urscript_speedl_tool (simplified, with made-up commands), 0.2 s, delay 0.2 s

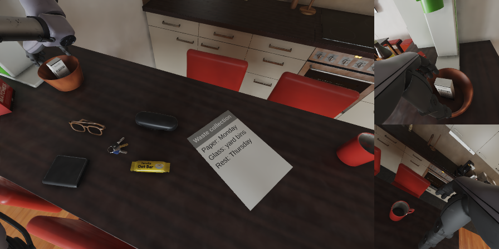R 575 216 132, 0 100 0, 49 0 87, 96, tips 15 -12 123, 26 105 124, 5 106 125, -16 106 122, -40 102 103. L -492 396 564, -4 95 32, 99 1 12, 77, tips 15 0 125, 25 -92 125, 5 -93 125, -15 -93 122, -38 -92 108. Base. Camera 550, 0 84 54, 100 0 0

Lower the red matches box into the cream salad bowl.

right: speedl(in_tool([0.000, 0.000, 0.000, 0.00, 0.00, 0.00]), a=5)
right: rq_move(0)
right: set_thumb([0.000, 0.000, 0.000])
right: set_index([0.000, 0.000, 0.000])
right: set_middle([0.000, 0.000, 0.000])
right: set_ring([0.000, 0.000, 0.000])
right: set_little([0.000, 0.000, 0.000])
left: speedl(in_tool([0.000, 0.000, 0.000, 0.00, 0.00, 0.00]), a=5)
left: rq_move(50)
left: set_thumb([0.000, 0.000, 0.000])
left: set_index([0.000, 0.000, 0.000])
left: set_middle([0.000, 0.000, 0.000])
left: set_ring([0.000, 0.000, 0.000])
left: set_little([0.000, 0.000, 0.000])
set_base([0.000, 0.000, 0.00])
